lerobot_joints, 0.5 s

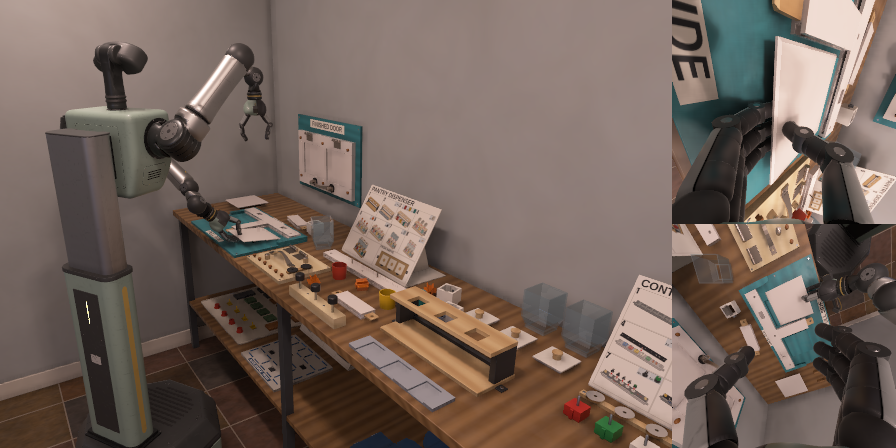R joints 140 18 -133 82 -75 50 13, 577 -183 1281, -1 1 -100, -65 76 1, 69, tips 0 -44 145, 23 43 146, 0 42 147, -23 43 147. L joints 76 7 -125 99 -17 -55 -55, 508 -112 863, 62 -36 -69, 60 -35 72, 1, tips 0 7 141, 23 -11 147, 0 -11 147, -23 -11 147. Torso joints 828. Base. Camera -1187 -1413 1619, 85 42 -32, 44 -90 0
{"right_j1.pos": 140.3, "right_j2.pos": 17.6, "right_j3.pos": -132.8, "right_j4.pos": 82.4, "right_j5.pos": -75.1, "right_j6.pos": 50.1, "right_j7.pos": 12.6, "right_grip.pos": 55, "right_thumb_x.pos": 0.0, "right_thumb_y.pos": -44.2, "right_thumb_z.pos": 145.1, "right_index_x.pos": 23.0, "right_index_y.pos": 43.0, "right_index_z.pos": 146.4, "right_middle_x.pos": 0.0, "right_middle_y.pos": 42.4, "right_middle_z.pos": 146.7, "right_ring_x.pos": -23.0, "right_ring_y.pos": 42.6, "right_ring_z.pos": 146.8, "left_j1.pos": 76.2, "left_j2.pos": 7.4, "left_j3.pos": -124.6, "left_j4.pos": 99.4, "left_j5.pos": -16.8, "left_j6.pos": -55.1, "left_j7.pos": -55.1, "left_grip.pos": 0, "left_thumb_x.pos": 0.0, "left_thumb_y.pos": 6.9, "left_thumb_z.pos": 141.4, "left_index_x.pos": 23.0, "left_index_y.pos": -11.5, "left_index_z.pos": 146.5, "left_middle_x.pos": 0.0, "left_middle_y.pos": -11.4, "left_middle_z.pos": 146.8, "left_ring_x.pos": -23.0, "left_ring_y.pos": -11.3, "left_ring_z.pos": 146.9, "t1.pos": 827.6, "forward.pos": 0.0, "left.pos": 0.0, "turn_left.pos": 0.0}

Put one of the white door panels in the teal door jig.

{"right_j1.pos": 140.3, "right_j2.pos": 17.6, "right_j3.pos": -132.8, "right_j4.pos": 82.5, "right_j5.pos": -75.2, "right_j6.pos": 50.1, "right_j7.pos": 12.6, "right_grip.pos": 54, "right_thumb_x.pos": 0.0, "right_thumb_y.pos": -44.5, "right_thumb_z.pos": 145.2, "right_index_x.pos": 23.0, "right_index_y.pos": 42.9, "right_index_z.pos": 146.4, "right_middle_x.pos": 0.0, "right_middle_y.pos": 42.1, "right_middle_z.pos": 146.7, "right_ring_x.pos": -23.0, "right_ring_y.pos": 42.3, "right_ring_z.pos": 146.8, "left_j1.pos": 74.1, "left_j2.pos": 8.2, "left_j3.pos": -114.8, "left_j4.pos": 97.1, "left_j5.pos": -35.0, "left_j6.pos": -48.6, "left_j7.pos": -49.5, "left_grip.pos": 8, "left_thumb_x.pos": 0.0, "left_thumb_y.pos": 15.0, "left_thumb_z.pos": 142.6, "left_index_x.pos": 23.0, "left_index_y.pos": -17.5, "left_index_z.pos": 146.0, "left_middle_x.pos": 0.0, "left_middle_y.pos": -17.3, "left_middle_z.pos": 146.2, "left_ring_x.pos": -23.0, "left_ring_y.pos": -17.3, "left_ring_z.pos": 146.3, "t1.pos": 827.7, "forward.pos": 0.0, "left.pos": 0.0, "turn_left.pos": 0.0}
